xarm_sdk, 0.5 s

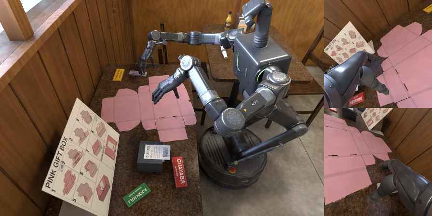R 599 -312 60, -5 21 -98, 72 69 11, 96, tips 15 -12 123, 21 106 124, 4 106 125, -13 107 122, -28 104 102. L 550 108 171, 0 0 -100, -100 0 0, 96, tips 15 12 123, 21 -106 124, 4 -106 125, -13 -107 122, -28 -104 102. Base. Camera 690 922 899, -10 -71 -70, -99 15 0
right.set_servo_cartesian([598.9, -312.3, 59.7, 173.7, -10.4, 134.7])
right.set_gripper_position(850)
right.move_thumb(15.0, -12.0, 123.1)
right.move_index(21.1, 105.6, 124.2)
right.move_middle(3.9, 106.3, 125.3)
right.move_ring(-12.5, 106.7, 121.6)
right.move_little(-28.2, 104.4, 102.2)
left.set_servo_cartesian([549.7, 108.2, 170.8, 179.9, 0.1, -90.0])
left.set_gripper_position(850)
left.move_thumb(15.1, 12.0, 123.1)
left.move_index(21.1, -105.7, 124.2)
left.move_middle(4.0, -106.2, 125.3)
left.move_ring(-12.5, -106.9, 121.6)
left.move_little(-28.1, -104.4, 102.2)
base.move(0.0, 0.0, 0.0)

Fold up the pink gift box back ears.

right.set_servo_cartesian([637.3, -223.1, 65.0, 174.1, -1.9, 156.1])
left.set_servo_cartesian([549.3, 108.6, 170.6, 179.8, 0.1, -90.0])
base.move(-0.2, 0.2, 0.0)
